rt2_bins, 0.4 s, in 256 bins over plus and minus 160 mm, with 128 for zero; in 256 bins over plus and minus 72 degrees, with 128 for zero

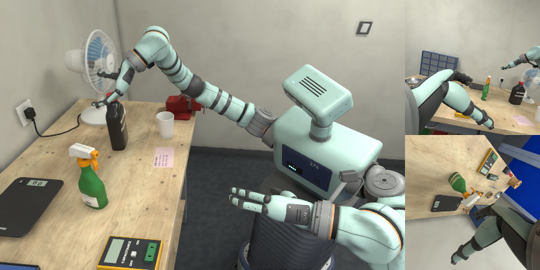R 665 -414 342, 66 -70 -27, 47 67 -57, 81, tips 13 -10 103, 18 89 104, 3 90 105. L 566 77 269, -20 -89 -41, -91 33 -26, 81, tips 13 10 103, 18 -89 104, 3 -89 105. Camera 887 276 647, -55 -62 -56, -76 65 3

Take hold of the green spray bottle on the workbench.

0 172 171 92 178 135 90 0 128 128 128 128 128 128 128 128 128 128 128 128 128 128 128 0 128 128 128 128 128 128 128 128 128
